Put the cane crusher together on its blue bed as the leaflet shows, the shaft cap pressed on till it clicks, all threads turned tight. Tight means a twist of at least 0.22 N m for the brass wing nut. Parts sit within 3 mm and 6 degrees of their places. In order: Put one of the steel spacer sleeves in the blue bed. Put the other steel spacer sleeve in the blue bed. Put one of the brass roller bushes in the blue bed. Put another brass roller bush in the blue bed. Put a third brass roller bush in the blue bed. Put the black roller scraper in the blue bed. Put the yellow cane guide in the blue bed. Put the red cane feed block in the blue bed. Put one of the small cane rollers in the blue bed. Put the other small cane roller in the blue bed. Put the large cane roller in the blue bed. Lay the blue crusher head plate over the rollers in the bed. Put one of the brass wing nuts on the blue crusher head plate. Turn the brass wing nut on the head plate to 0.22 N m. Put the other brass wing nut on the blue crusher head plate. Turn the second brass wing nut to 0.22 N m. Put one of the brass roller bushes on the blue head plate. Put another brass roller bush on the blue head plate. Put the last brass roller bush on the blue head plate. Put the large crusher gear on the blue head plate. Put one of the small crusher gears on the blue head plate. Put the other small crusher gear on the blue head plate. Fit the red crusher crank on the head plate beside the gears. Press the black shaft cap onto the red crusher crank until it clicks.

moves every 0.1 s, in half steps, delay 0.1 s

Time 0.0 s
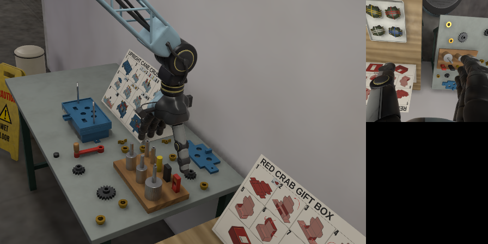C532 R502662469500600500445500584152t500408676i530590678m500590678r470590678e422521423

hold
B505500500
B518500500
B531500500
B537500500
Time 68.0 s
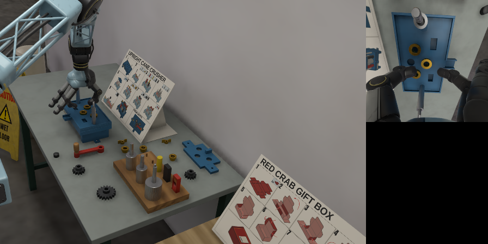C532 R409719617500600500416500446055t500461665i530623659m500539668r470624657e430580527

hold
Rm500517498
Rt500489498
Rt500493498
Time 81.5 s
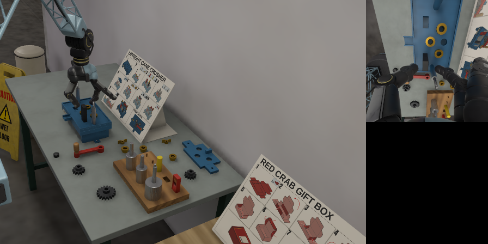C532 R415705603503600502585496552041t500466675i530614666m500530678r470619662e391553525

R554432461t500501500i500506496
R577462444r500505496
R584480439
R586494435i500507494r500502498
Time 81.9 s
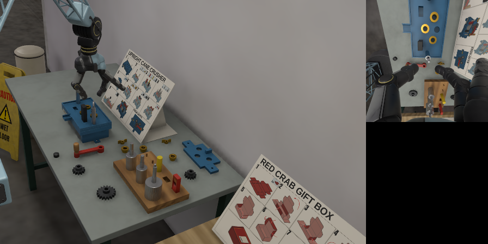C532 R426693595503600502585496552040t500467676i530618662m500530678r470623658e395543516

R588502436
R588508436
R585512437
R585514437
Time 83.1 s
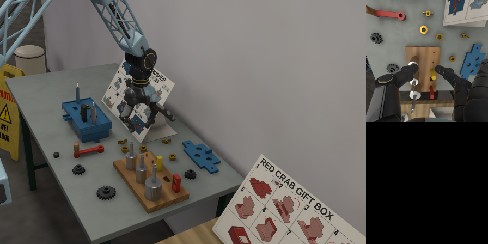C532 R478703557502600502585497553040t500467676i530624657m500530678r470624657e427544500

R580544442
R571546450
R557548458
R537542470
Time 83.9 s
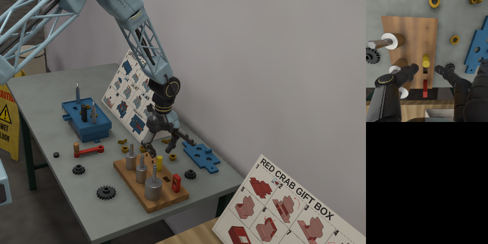C532 R498719543502600502585497552040t500467676i530624657m500530678r470624657e446555496

hold
Rm500499500
R497514501t500504500m500497500
R497532501t500504499i500499500m500493498r500499501
R497546501t500500501i500500499m500500501r500500499
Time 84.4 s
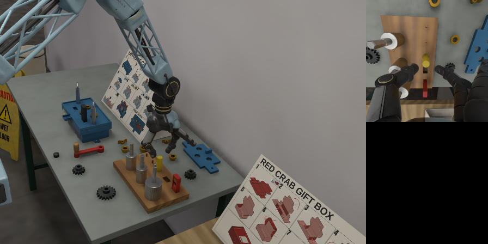C532 R498719543503600502585497552039t500468676i530624657m500530678r470624657e446556497

R500546500t500501500i500501499m500499500
R500530500t500506499i500499502m500491498r500498502
R500514500t500501500i500501500m500499500r500501499
Rm500502500
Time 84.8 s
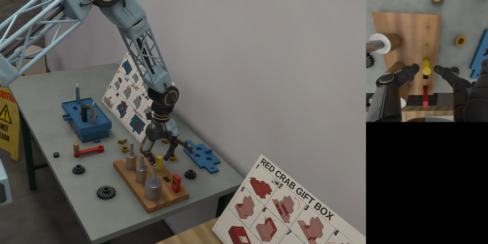C532 R498728543502600501585497552032t500470676i530625657m500526677r470624657e449561500

Rt500499501m500505502r500501499
Rm500501501
R500498500t500504500m500495500
Rt500508500m500491500
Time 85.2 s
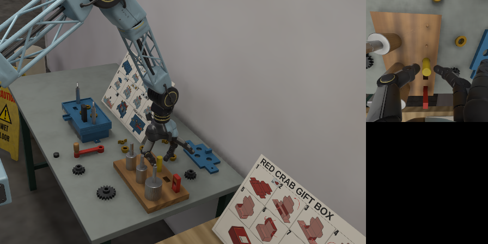C532 R498728543503600501585497552033t500471676i530624658m500527678r470625657e449562500

Rt500511500m500489500
Rt500502499m500498499r500499501
Rt500507498i500498501m500490496r500496504
Rt500512495i500495504m500480491r500493506
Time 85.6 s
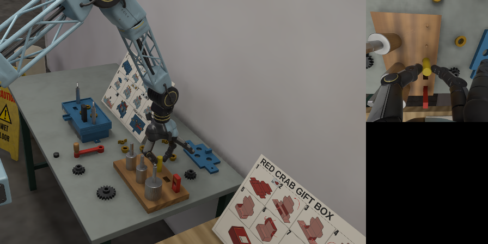C532 R498728543503600501585497552019t500478676i530624658m500520679r470625657e449561500

Rt500517493i500492507m500475489r500493506
Ri500493506r500492506
Ri500494504m500476490r500492506
Ri500495504r500492506
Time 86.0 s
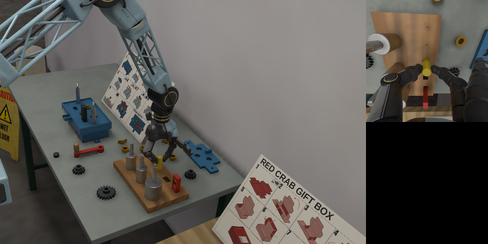C532 R498728543503600501585497552016t500479675i530615665m500518677r470617663e449561500

Ri500497502r500492505
Rr500492505
R500498500r500492505
R500488500i500498501r500492505
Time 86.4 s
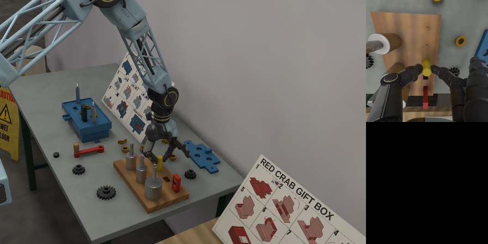C532 R498728543503600501585497552016t500479675i530608670m500518677r470607670e449561500

R500472500
R497444501i500497502
R494422503i500496502
R474420527
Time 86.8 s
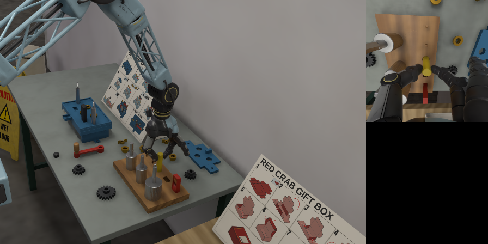C532 R498723543503600502585497552016t500479675i530606671m500518677r470600675e447558498

R448438553
R429458575i500497501
R423468581500498500500i500496502
R424470579
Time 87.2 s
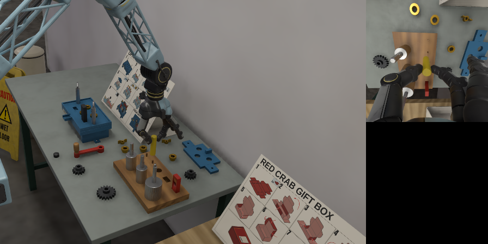C532 R488709552503600502585497552016t500479675i530602673m500518677r470600675e436549500

R424472579i500496502
R422476580
R422478580
R423478581
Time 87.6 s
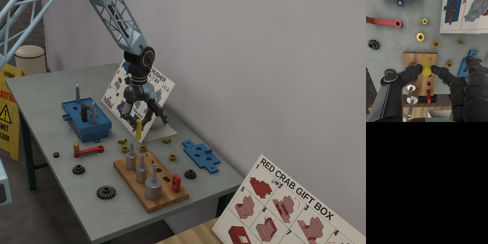C532 R473704569503600502585496553016t500479675i530598675m500518677r470600675e425547506

R423480581i500498501
R422484580
R422486580
R423488581502498501500
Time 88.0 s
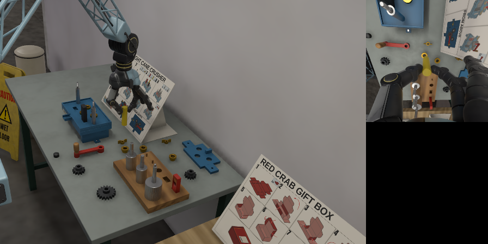C532 R457700585503600502585496553016t500479675i530596676m500518677r470600675e414548513

R423490581
R423494581
R421498582
R421504582
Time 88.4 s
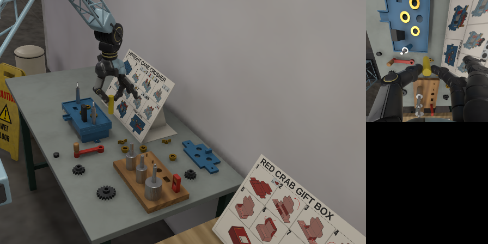C532 R441698602503600502584497554016t500479675i530596676m500518677r470600675e405551520

R423510581
R431522571
R442534559
R463538539
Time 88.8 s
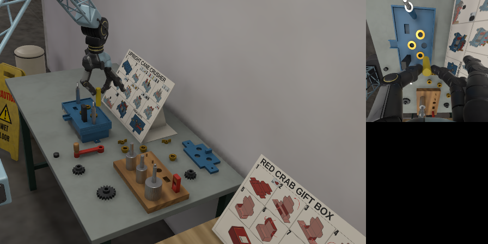C532 R425700618503600502584497554016t500479675i530595676m500518677r470600675e396559529

R482536520
R496522507
R499508502
hold
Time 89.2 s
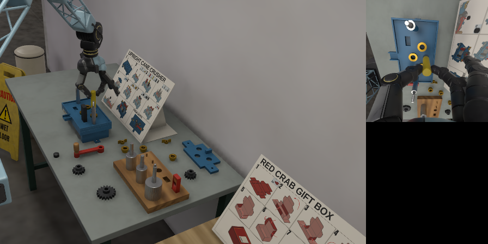C532 R420707624503600502584497554016t500479675i530595676m500518677r470600675e394566534

hold
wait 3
R501498498
hold
hold
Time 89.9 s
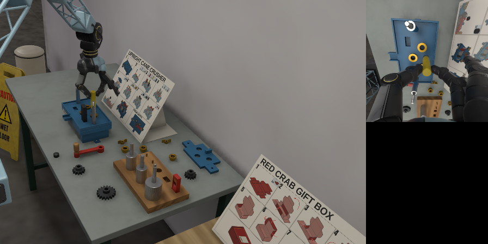C532 R420707624503600502584496554016t500479675i530595676m500518677r470600675e394566534

R501500498
hold
R501502498
R501504498
R502508496
R502510496
